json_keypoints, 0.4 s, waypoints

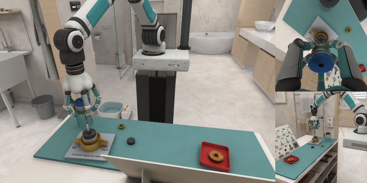R 634 -179 200, 0 0 -100, 15 99 0, 52, tips 0 -34 146, 32 -10 146, 20 27 146, -20 28 146, -32 -11 146. Base. Camera 1131 152 553, -86 -21 -46, -22 98 -4
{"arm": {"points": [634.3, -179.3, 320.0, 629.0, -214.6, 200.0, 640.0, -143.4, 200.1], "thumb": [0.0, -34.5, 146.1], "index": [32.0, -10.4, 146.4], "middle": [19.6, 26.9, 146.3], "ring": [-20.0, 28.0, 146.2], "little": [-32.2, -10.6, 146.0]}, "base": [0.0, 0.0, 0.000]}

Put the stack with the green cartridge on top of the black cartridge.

{"arm": {"points": [634.4, -178.4, 267.7, 630.2, -206.7, 147.6, 639.0, -149.9, 147.7], "thumb": [0.0, -26.3, 143.3], "index": [19.1, -7.2, 141.4], "middle": [12.4, 17.7, 141.9], "ring": [-12.8, 17.2, 141.5], "little": [-21.1, -6.0, 141.3]}}
